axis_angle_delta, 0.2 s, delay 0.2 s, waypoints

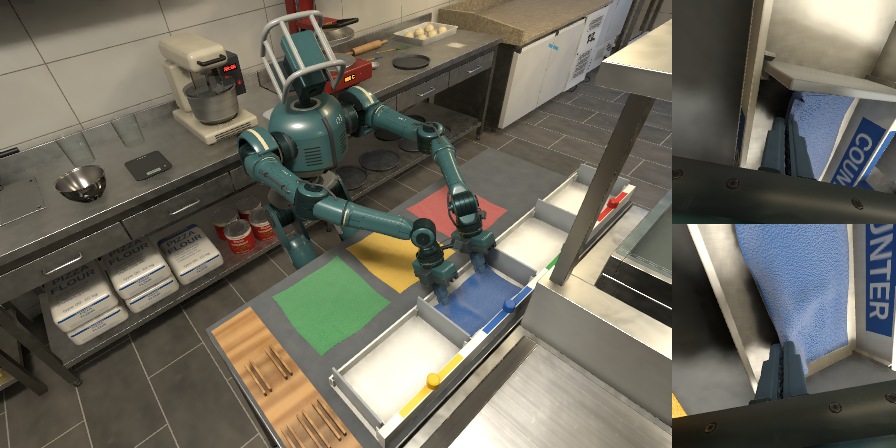R 696 -79 37, 40 0 -91, 91 1 40, 2. L 696 86 35, 41 0 -91, 91 0 41, 2. Base. Camera 1043 -642 876, -62 43 -65, 63 77 -9

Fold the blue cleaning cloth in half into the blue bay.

right position: -0.2 0.0 -0.1; rotation: 0.05 1.00 0.00 1.1; gripper: 0.4
left position: -0.2 0.0 -0.1; rotation: -0.08 1.00 0.00 1.8; gripper: 0.4
base: 0.0 0.0 0.0
